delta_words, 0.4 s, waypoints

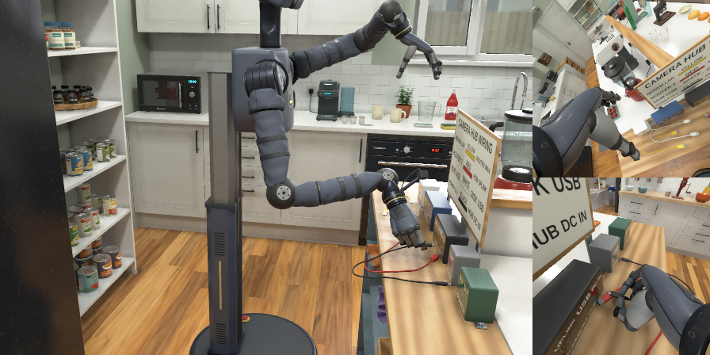R 452 574 1176, 51 86 -9, -18 0 -98, 0, tips 18 36 106, 19 56 108, 7 45 62, -10 42 55, -22 42 51. L 495 129 1529, 0 100 0, -99 0 17, 96, tips 15 12 123, 21 -106 124, 4 -106 125, -13 -107 122, -28 -104 102. Base. Camera 607, 0 30 95, 100 -1 0

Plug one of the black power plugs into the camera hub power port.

R right 11 up 1 near 3 cw 1 tipleft 1t501511494i503488493m500500500r500500500l500500500 L right 0 B500500500
